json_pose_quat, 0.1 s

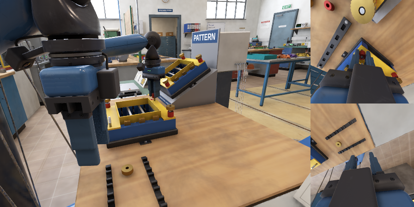R 334 -299 170, 0 0 -100, -9 -100 0, 42. L 471 194 100, 0 0 -100, 66 -75 0, 21. Base. Camera 410 -526 313, 8 94 -34, 99 -10 -4
{"right": {"position": [0.334, -0.299, 0.170], "rotation": [0.001, 0.999, -0.044, -0.002], "gripper": 0.042}, "left": {"position": [0.471, 0.194, 0.100], "rotation": [0.002, 0.935, 0.355, 0.000], "gripper": 0.021}, "base": [0.000, 0.000, 0.000]}

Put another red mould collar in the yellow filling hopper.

{"right": {"position": [0.334, -0.300, 0.170], "rotation": [0.000, 0.999, -0.044, -0.001]}, "left": {"position": [0.471, 0.194, 0.095], "rotation": [0.002, 0.935, 0.355, 0.001], "gripper": 0.000}, "base": [0.000, 0.000, -0.001]}
